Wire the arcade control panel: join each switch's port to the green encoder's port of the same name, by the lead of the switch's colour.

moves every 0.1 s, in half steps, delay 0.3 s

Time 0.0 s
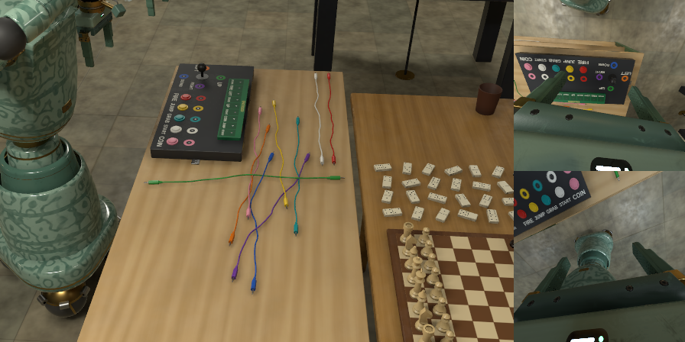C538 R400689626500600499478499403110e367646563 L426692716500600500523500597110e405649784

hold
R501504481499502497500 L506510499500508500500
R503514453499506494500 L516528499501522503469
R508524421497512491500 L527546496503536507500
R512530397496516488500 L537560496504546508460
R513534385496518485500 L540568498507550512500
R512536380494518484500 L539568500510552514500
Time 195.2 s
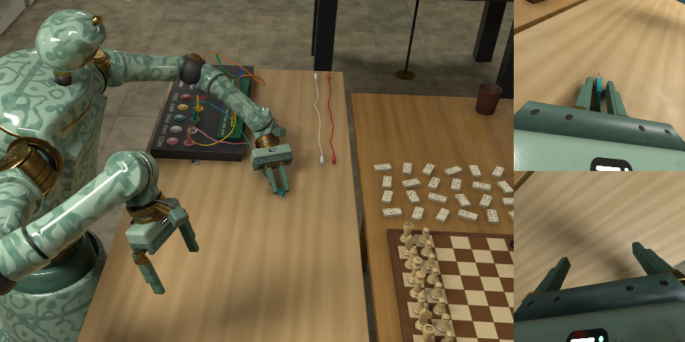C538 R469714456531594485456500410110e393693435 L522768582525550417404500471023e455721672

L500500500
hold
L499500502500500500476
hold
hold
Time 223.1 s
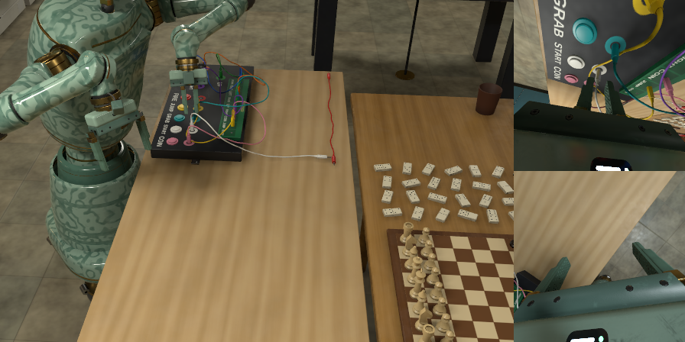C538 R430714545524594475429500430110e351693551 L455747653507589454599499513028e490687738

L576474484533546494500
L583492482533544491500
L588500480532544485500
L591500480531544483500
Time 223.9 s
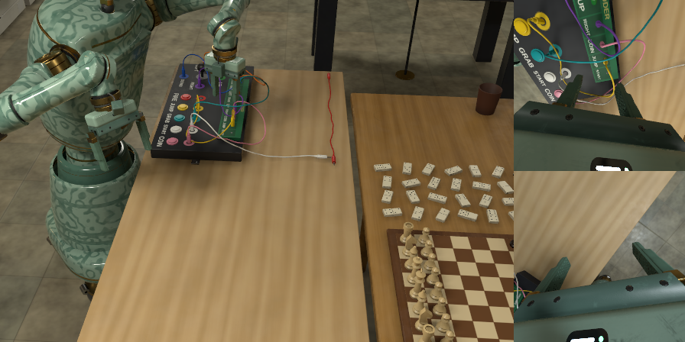C538 R430714545524594475429500430110e351693551 L487732646503600505583500445057e484677714

L597498474521544469500
L598496473518544466500
L598494473516544465500
L598496470513544463500
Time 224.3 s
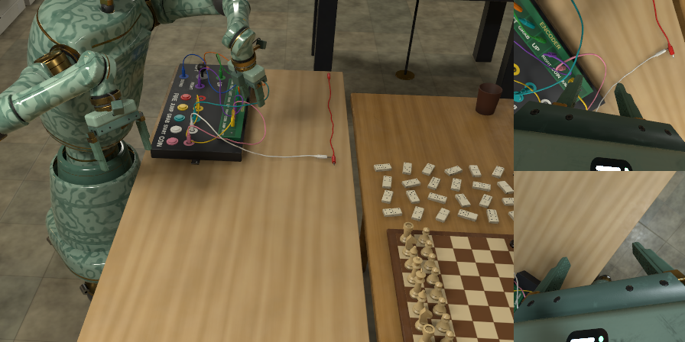C538 R430714545524594475429500430110e351693551 L505732642522596518563500422057e481681704

L597500467509544462500
L596506466507546461500
L587524468504546462500
L576544470502546462500
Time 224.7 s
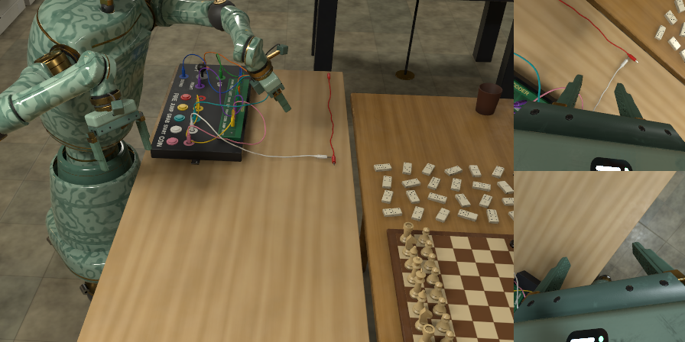C538 R430714545524594475429500430110e351693551 L526731636549585518534500406057e478689695

L557562473498546460500e529540546
L536574479494546462500e532540553
L516584484494540469500
L505584489495530479500
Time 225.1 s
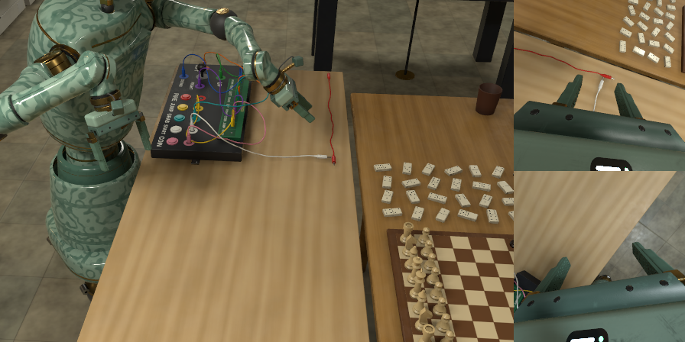C538 R430714545524594475429500430110e351693551 L545736629573569501501500400057e480696697

L501570491495518489500
L501548496
L498522499
hold
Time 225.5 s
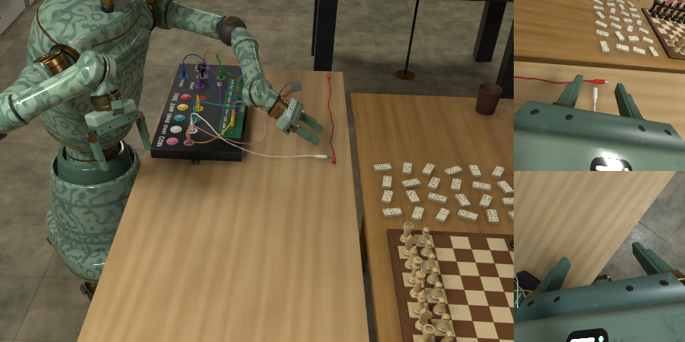C538 R430714545524594475429500430110e351693551 L551754626583551477474500404057e484706705

hold
L497500501500500500468
L499502502
L502506501
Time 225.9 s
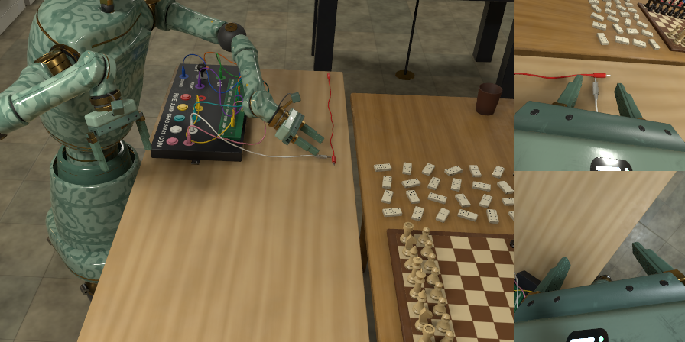C538 R430714545524594475429500430110e351693551 L551760625583549474471499404057e484710705

L503508502501500498500
L502510504
L502510504502500501500
L503508502
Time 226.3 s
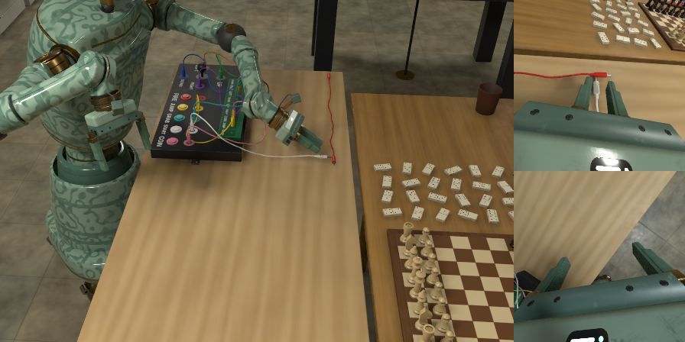C538 R430714545524594475429500430110e351693551 L551761626583549474471499404025e484711705

L502508501
L503508499
L504508498
L504508498
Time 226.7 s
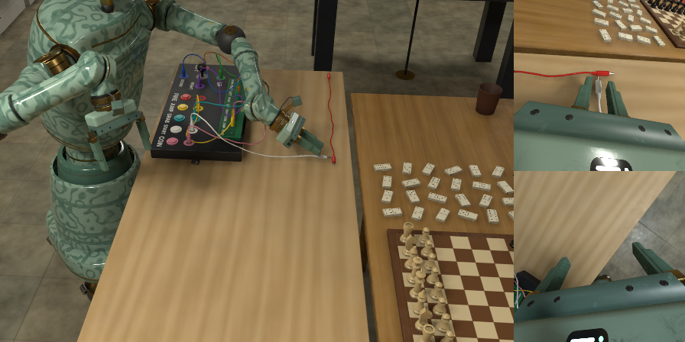C538 R430714545524594475429500430110e351693551 L552763626583550475471500404025e483712705

L504508498
L504508498
L503506499
L503506499
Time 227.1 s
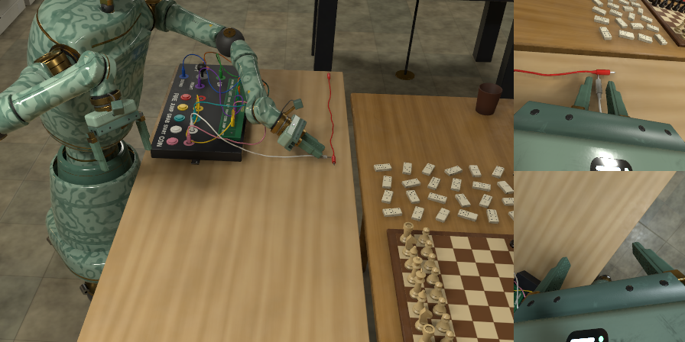C538 R430714545524594475429500430110e351693551 L553766626583550475471500404025e483713703

L504506498
L504506498
L503506499
L503508499
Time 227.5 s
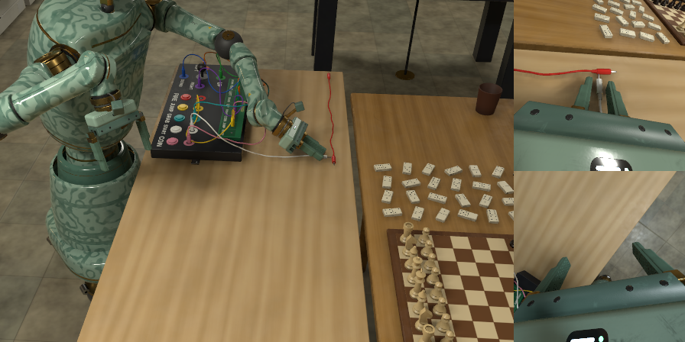C538 R430714545524594475429500430110e351693551 L554768625583550475471500404025e482715702

L499500502
hold
hold
hold
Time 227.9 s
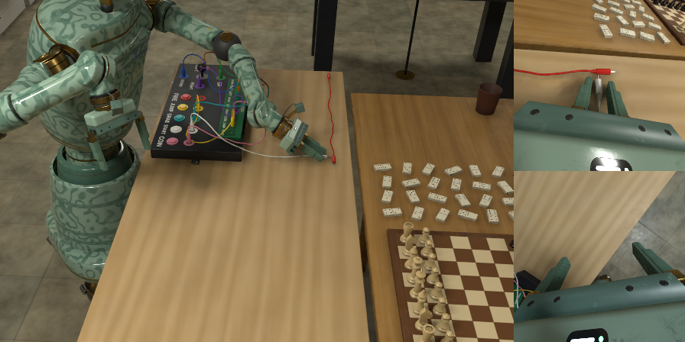C538 R429714545524594475429500430110e351693551 L554768625583549475471500404025e480716700

hold
hold
L499500502500500500475
hold
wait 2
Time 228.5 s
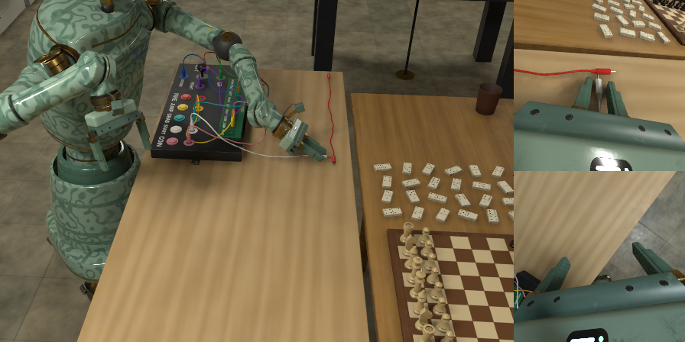C538 R430714545524594475429500430110e351693551 L554768625583550475471500404025e481716701

hold
hold
L499472502501498503500
L498444503501492503500
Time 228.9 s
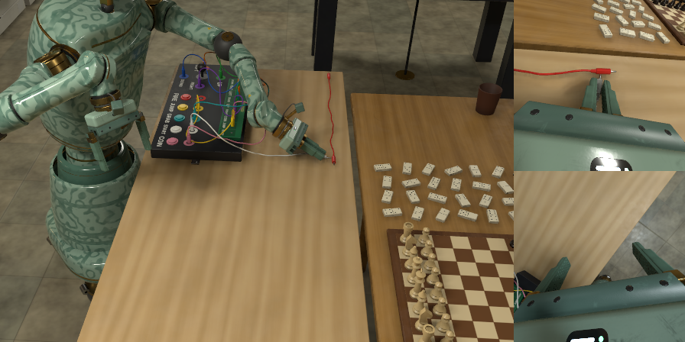C538 R430714545524594475429500430110e351693551 L554768625583550475471500404010e481716701

L495430507502476511500
L493434510504462519500
L490448510504462519500
L490464508501468516500
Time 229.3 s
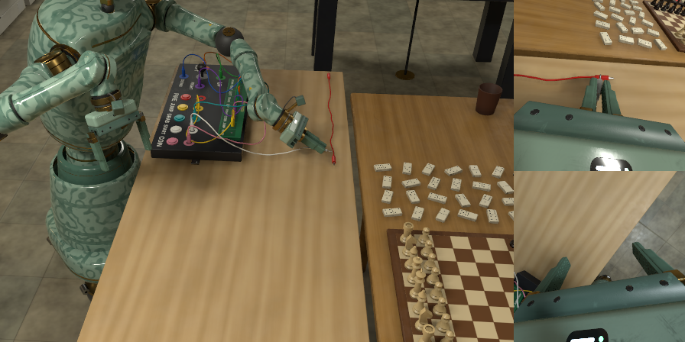C538 R430714545524594475429500430110e351693551 L554759626583553482479500402010e481711700

L493472507501472513500
L490470508499476512500
L479456513499482509500
L472440520500488507500
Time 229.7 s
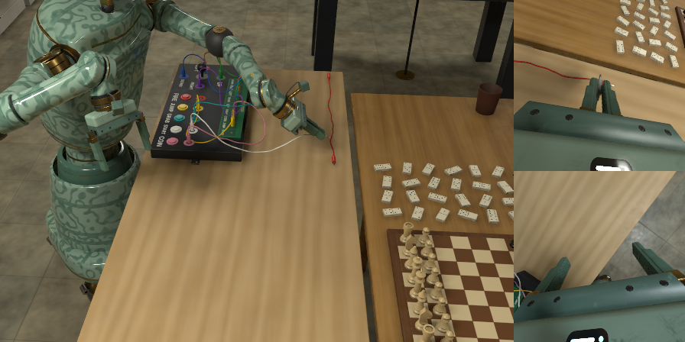C538 R430714545524594475429500430110e351693551 L553750627577564503504500400010e472707687

L463432526498490506500
L443426531499492504500e545452562
L427428535498486506500e534450553
L422446536497470515500e505460513
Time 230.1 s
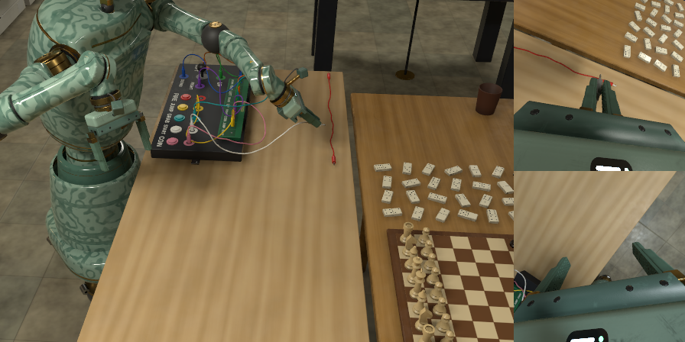C538 R430714545524594475429500430110e351693551 L548740630573568510514500401010e473702687

L422470529494454523500e482470480
L424486523492448526500
L428496521489446527500
L434500518486446524500
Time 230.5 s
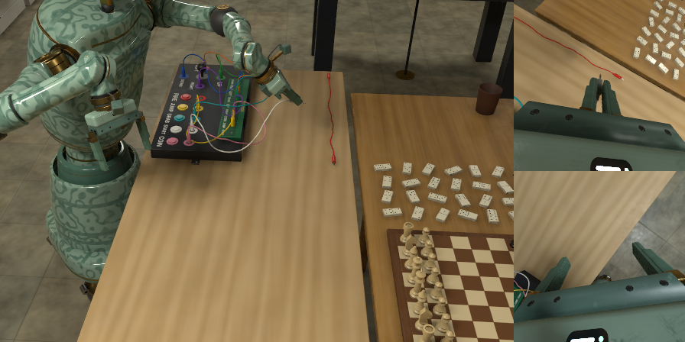C538 R430714545524594475429500430110e351693551 L533727637564574520530499405010e479693697

L439502514484448520500
L443502512482448519500
L446502509480446518500
L449502507477446516500
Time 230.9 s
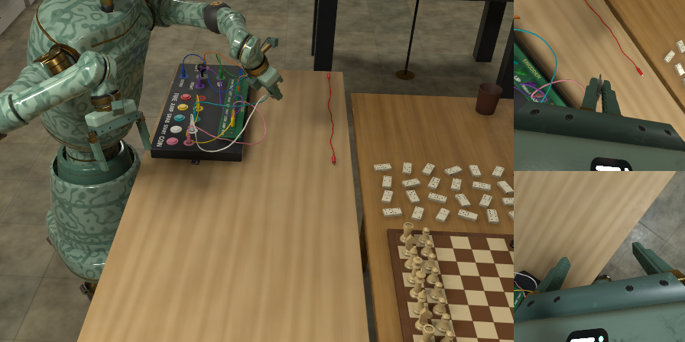C538 R430714545524594475429500430110e351693551 L518726641539586533565500424010e475688692

L453502504477446513500
L456502504475446512500
L458502501474446509500
L461500500474446506500
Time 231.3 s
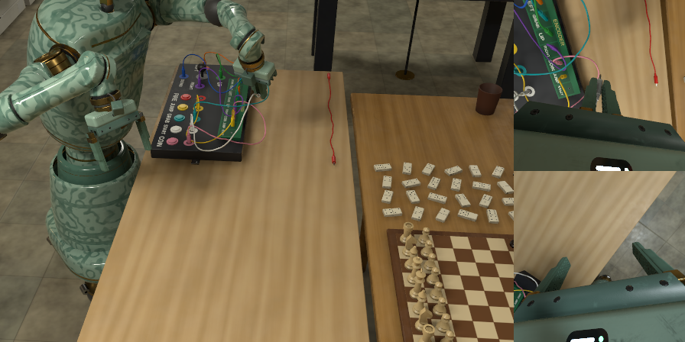C538 R430714545524594476429500430110e351693551 L507727642516594529589499455010e475683694

L464500500473448504500
L467500499472448502500
L468500497473446501500
L471502497473448496500
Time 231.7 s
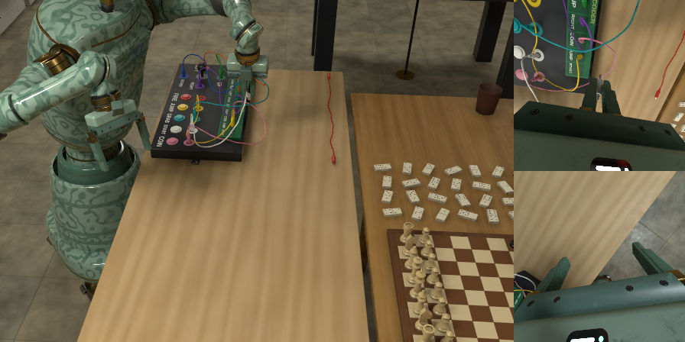C538 R430714545524594476429500430110e351693551 L498727642502599513600499493010e480679703

L473504496476448493500
L475506497475448490500
L479508498476448489500
L482512498477450487500e496474524
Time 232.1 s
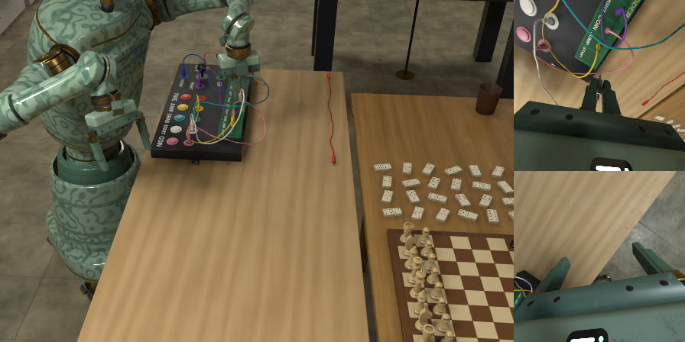C538 R430714545524594476429500430110e351693551 L491728641503600494594499533010e484677716

L485516497480450484500
L487518498482448480500
L490522500484448482500
L493528500485450480500
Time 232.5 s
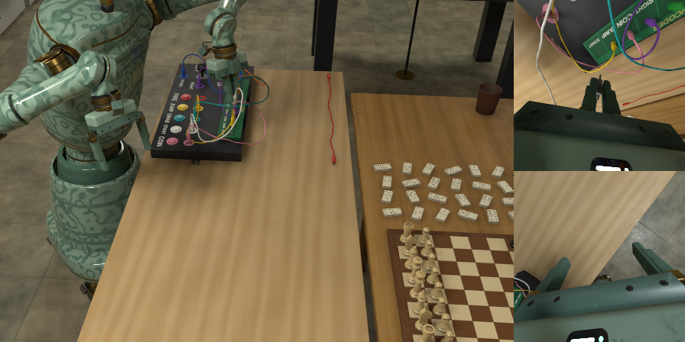C538 R430714545524594476429500430110e351693551 L487730640518596480574500567010e485673723

L496536499489454480500
L497544501493466485500
L496550502497478491500
L496548502
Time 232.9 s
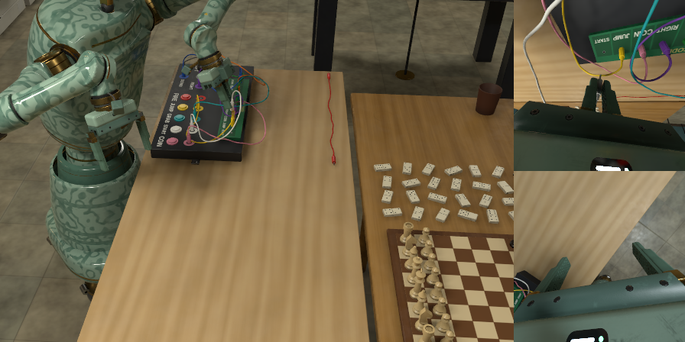C538 R430714545524594475429500430110e351693551 L485736640540589480544500590010e481666719

L496538502498498499500
L496520502
hold
hold
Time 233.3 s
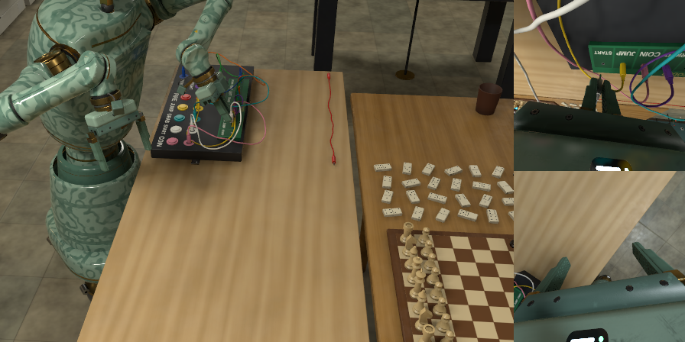C538 R430714545524594475429500430110e351693551 L485748640548586484531500595010e479668711

hold
hold
L499500502
L501506503
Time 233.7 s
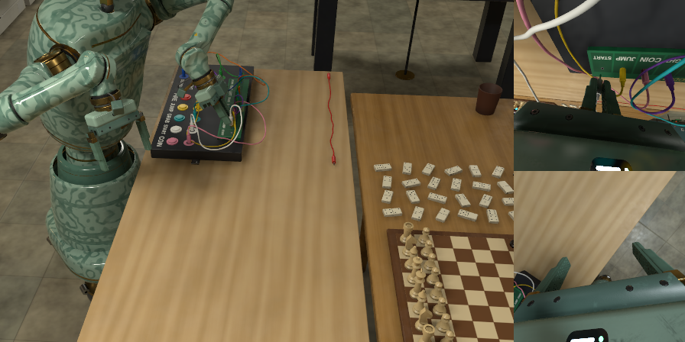C538 R430714545524594475429500430110e351693551 L485748640548586484531500595010e479669711

L502514504
L501514503
L499510502
L499508502
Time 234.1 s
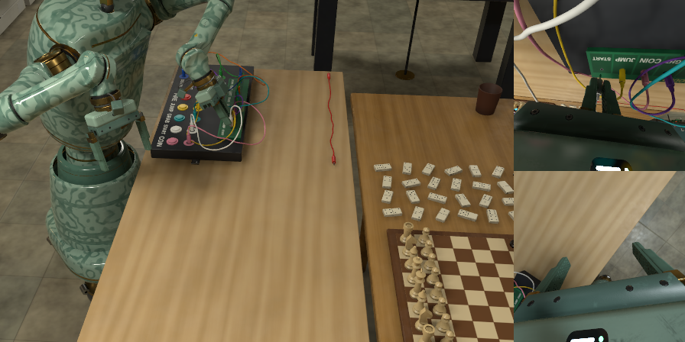C538 R430714545524594475429500430110e351693551 L485750641548586484531500595010e479670710

L500508500
L500508500
L499508502
L499504502
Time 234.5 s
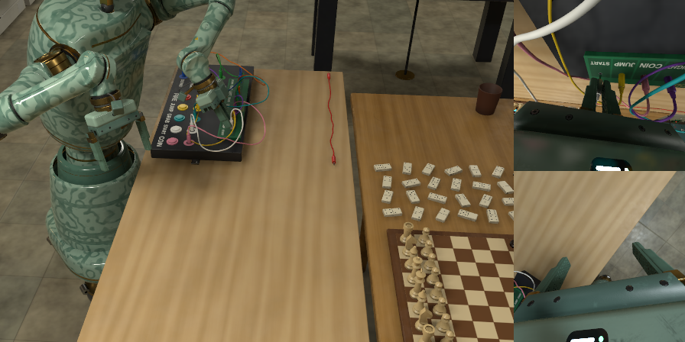C538 R430714545524594475429500430110e351693551 L485752641548586484531500595010e480671710

hold
hold
L499510502
L499518502
L499522502
